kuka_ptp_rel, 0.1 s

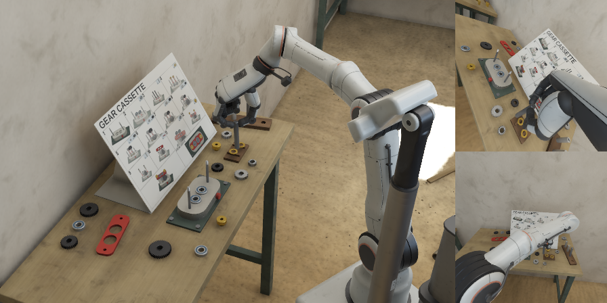R joints 7 12 85 12 86 -106, 624 64 139, 1 1 -100, 43 90 1, 1, tips 24 50 154, 26 80 157, 9 64 89, -14 61 79, -31 59 72. Torso joints 325. Base. Camera -624 947 1246, 65 -44 -62, -57 -82 -1

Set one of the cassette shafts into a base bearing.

PTP_REL {A1 -2.22, A2 -2.55, A3 3.03, A4 0.62, A5 -2.78, A6 2.99}
GRIP(0.0)
